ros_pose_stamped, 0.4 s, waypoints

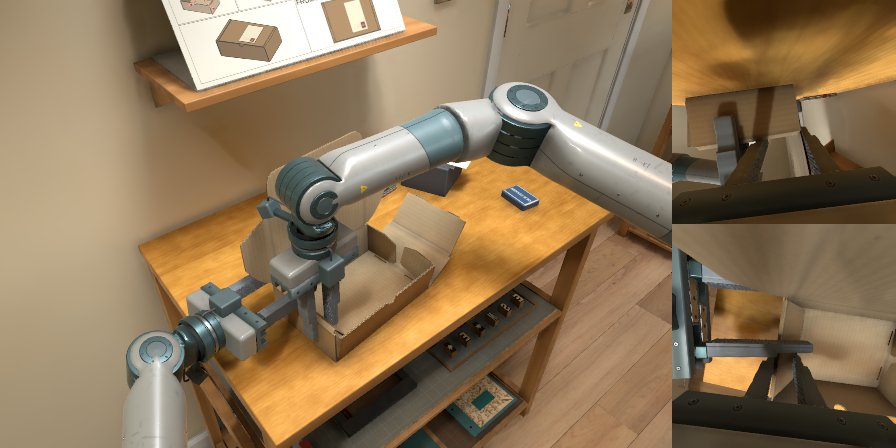R 613 89 44, 0 -1 -100, -8 -100 1, 32. L 689 70 85, 2 -99 -12, 100 2 0, 59. Base. Camera 224 455 668, 54 -57 -62, -74 -67 -3
right_pose: {position: {x: 0.6135, y: 0.0885, z: 0.0443}, orientation: {x: 0.999, y: -0.038, z: 0.000, w: 0.006}}
right_gripper: {position: 0.0318}
left_pose: {position: {x: 0.6892, y: 0.0699, z: 0.0847}, orientation: {x: 0.525, y: 0.536, z: -0.465, w: 0.471}}
left_gripper: {position: 0.0590}
base: {forward: 0.0000, left: 0.0000, turn_left: 0.000}

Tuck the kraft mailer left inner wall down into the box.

right_pose: {position: {x: 0.6134, y: 0.0908, z: 0.0323}, orientation: {x: 0.999, y: -0.037, z: 0.001, w: -0.002}}
right_gripper: {position: 0.0228}
left_pose: {position: {x: 0.6900, y: 0.0702, z: 0.0836}, orientation: {x: 0.525, y: 0.536, z: -0.465, w: 0.471}}
left_gripper: {position: 0.0586}
